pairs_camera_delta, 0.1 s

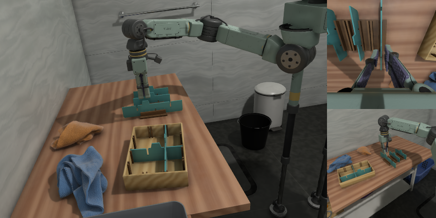R -77 -65 1056, 11 89 45, 8 44 -89, 16. Camera 517, -10 -89 -45

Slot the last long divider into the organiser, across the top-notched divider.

position x=+1 y=+13 z=+7 rotation rx=+0.0 ry=+0.0 rz=+0.1
